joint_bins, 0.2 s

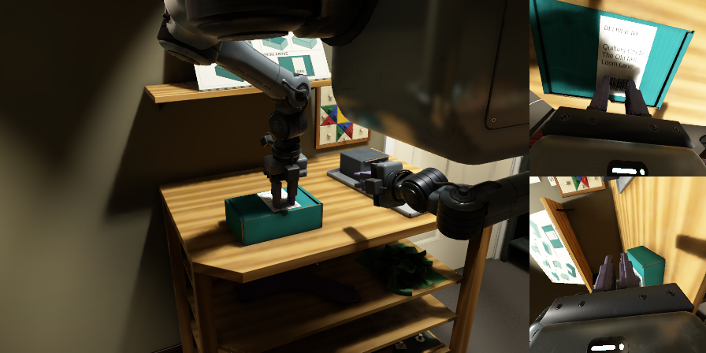R joints 4 38 -73 115 69 -26 -74, 434 -165 946, 97 0 -26, -26 0 -97, 13. L joints 84 0 -117 68 -59 -4 -20, 532 -4 883, 14 0 -99, 0 -100 0, 30. Torso joints 668. Base. Camera -293 367 1308, 87 -34 -37, -37 -93 -3

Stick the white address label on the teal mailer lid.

128 128 128 128 128 128 128 36 130 122 128 109 127 139 118 81 128 128 128 128
